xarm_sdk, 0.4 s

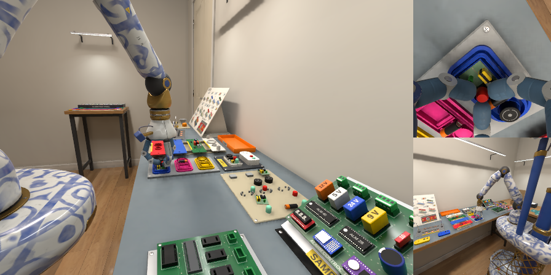R 378 230 23, 1 0 -100, -36 93 0, 14, tips 0 -15 133, 13 7 133, -12 7 133. Base. Camera 378 -347 265, 23 94 -26, 97 -24 2
arm.set_servo_cartesian([378.4, 230.2, 22.7, -179.9, 0.6, -159.0])
arm.set_gripper_position(83)
arm.move_thumb(0.0, -15.3, 132.6)
arm.move_index(13.4, 7.2, 133.0)
arm.move_middle(-12.4, 7.1, 132.8)
base.move(0.0, 0.0, 0.0)

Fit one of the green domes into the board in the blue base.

arm.set_servo_cartesian([382.3, 225.6, 44.5, -179.8, 0.6, -160.0])
arm.set_gripper_position(100)
arm.move_thumb(0.0, -15.7, 132.6)
arm.move_index(14.8, 8.6, 133.0)
arm.move_middle(-14.2, 8.5, 132.8)
base.move(0.1, -0.1, 0.0)
